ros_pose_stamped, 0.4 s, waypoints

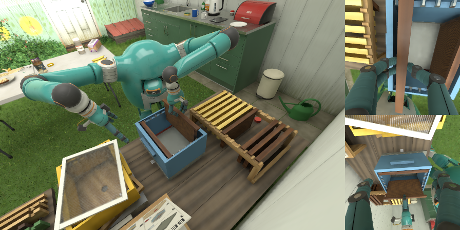R 451 -249 1059, -9 36 -93, -97 -22 1, 126, tips 0 -75 146, 12 74 146, -12 74 146. L 380 50 960, 0 11 -99, 25 -96 -10, 15, tips 0 16 144, 12 -17 146, -12 -17 146. Base. Camera 933 -159 1528, -68 21 -70, 37 93 -8
right_pose: {position: {x: 0.4514, y: -0.2486, z: 1.0593}, orientation: {x: -0.767, y: 0.612, z: 0.151, w: 0.116}}
right_gripper: {position: 0.1261}
right_thumb: {thumb_x: 0.0000, thumb_y: -0.0746, thumb_z: 0.1459}
right_index: {index_x: 0.0115, index_y: 0.0741, index_z: 0.1464}
right_middle: {middle_x: -0.0115, middle_y: 0.0743, middle_z: 0.1462}
left_pose: {position: {x: 0.3802, y: 0.0496, z: 0.9601}, orientation: {x: -0.990, y: -0.128, z: -0.007, w: 0.053}}
left_gripper: {position: 0.0155}
left_thumb: {thumb_x: 0.0000, thumb_y: 0.0158, thumb_z: 0.1444}
left_index: {index_x: 0.0115, index_y: -0.0166, index_z: 0.1461}
left_middle: {middle_x: -0.0115, middle_y: -0.0169, middle_z: 0.1455}
base: {forward: 0.0000, left: 0.0000, turn_left: 0.000}

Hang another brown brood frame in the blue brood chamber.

right_pose: {position: {x: 0.4511, y: -0.2487, z: 1.0596}, orientation: {x: -0.767, y: 0.612, z: 0.151, w: 0.116}}
right_thumb: {thumb_x: 0.0000, thumb_y: -0.0747, thumb_z: 0.1460}
right_index: {index_x: 0.0115, index_y: 0.0740, index_z: 0.1465}
right_middle: {middle_x: -0.0115, middle_y: 0.0742, middle_z: 0.1462}
left_pose: {position: {x: 0.3794, y: 0.0493, z: 0.9042}, orientation: {x: -0.990, y: -0.127, z: -0.008, w: 0.052}}
left_gripper: {position: 0.0008}
left_thumb: {thumb_x: 0.0000, thumb_y: -0.0132, thumb_z: 0.1279}
left_index: {index_x: 0.0115, index_y: 0.0091, index_z: 0.1348}
left_middle: {middle_x: -0.0115, middle_y: 0.0069, middle_z: 0.1347}
